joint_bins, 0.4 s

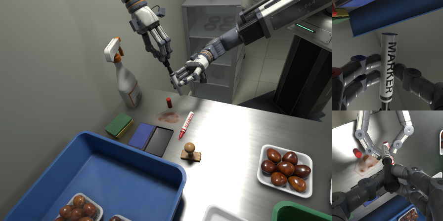R joints -12 98 253 27 -101 -102, 663 76 224, -16 43 -89, -45 77 45, 6, tips 0 -11 144, 12 13 146, -12 12 146. L joints -26 62 48 -108 -60 11, 636 112 126, 87 50 0, -46 81 37, 12, tips 0 14 143, 12 -14 145, -12 -14 145. Torso joints 636. Camera 765 595 545, -9 -67 -74, -93 32 -18

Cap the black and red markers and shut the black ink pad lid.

128 127 127 128 129 128 0 128 128 128 128 128 128 128 128 128 128 128 128 128 128 128 0 128 128 128 128 128 128 128 128 128 128
